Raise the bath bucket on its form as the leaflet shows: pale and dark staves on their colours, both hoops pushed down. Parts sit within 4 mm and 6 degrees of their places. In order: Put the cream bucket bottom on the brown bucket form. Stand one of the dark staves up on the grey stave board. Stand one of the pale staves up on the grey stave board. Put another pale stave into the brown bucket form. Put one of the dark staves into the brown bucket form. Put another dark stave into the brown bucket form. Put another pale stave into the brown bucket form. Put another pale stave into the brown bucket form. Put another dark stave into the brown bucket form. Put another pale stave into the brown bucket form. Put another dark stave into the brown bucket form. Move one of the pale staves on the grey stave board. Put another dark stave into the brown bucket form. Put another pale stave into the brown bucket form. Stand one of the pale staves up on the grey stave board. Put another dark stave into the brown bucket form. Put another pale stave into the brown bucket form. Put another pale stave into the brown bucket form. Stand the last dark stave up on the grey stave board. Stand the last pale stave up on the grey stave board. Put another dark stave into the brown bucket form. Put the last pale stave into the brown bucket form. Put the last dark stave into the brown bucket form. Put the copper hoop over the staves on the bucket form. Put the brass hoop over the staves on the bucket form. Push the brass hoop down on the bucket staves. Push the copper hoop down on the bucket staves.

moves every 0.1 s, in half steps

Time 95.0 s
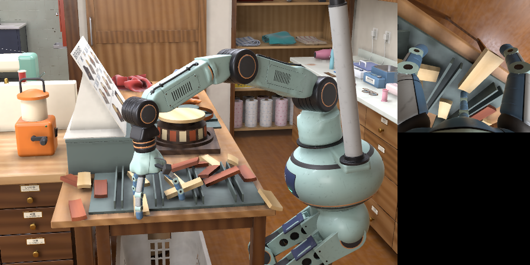C518 R468651578511599502402511483142t500421646i569540647m431540647e526568631

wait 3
R500500500500500500500m501499500
Rt500506500i495497500m505497500
Rt500512500i490494500m510494500
Rt500511500i490494500m510494500
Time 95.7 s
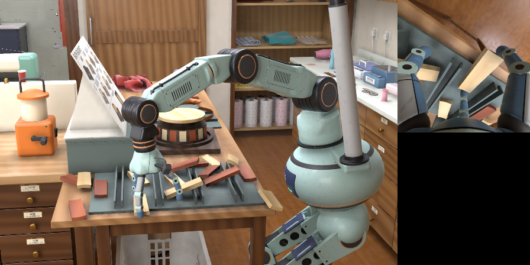C518 R468651578510599502402511483127t500430647i562535647m436537647e526568631

R502500500t500501501i499500501m502499501
Rt500499501i496498502m505498502
R500500500t500504502i490495503m510495503
Rt500508501i487493502m513492502
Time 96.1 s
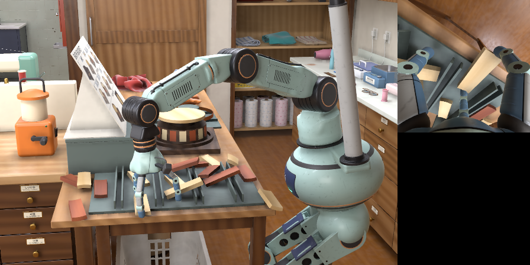C518 R468651578510599502402510483122t500433648i560533648m438535648e526568631

Rt500508501i486493501m515492502
Rt500505500
hold
hold
hold
